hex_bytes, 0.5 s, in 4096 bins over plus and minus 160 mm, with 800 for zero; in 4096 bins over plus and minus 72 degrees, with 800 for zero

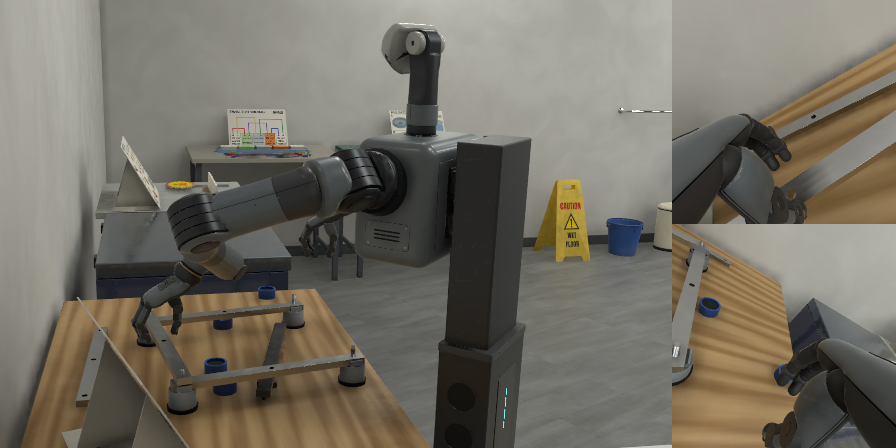R -33 546 2070, 0 100 0, -97 0 24, 44, tips 17 17 123, 26 77 124, 6 77 124, -15 77 121. L -378 614 1602, -2 100 9, 92 -2 38, 46, tips 17 -15 124, 26 -78 124, 6 -78 124, -15 -79 121. Base. Camera 712, 1 22 98, 100 -3 0

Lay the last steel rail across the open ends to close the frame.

8008008008008008008C5800800800800800800800800800800800800AED3067EC8057E28FA7A8800800800800800800800800800800800800800800800
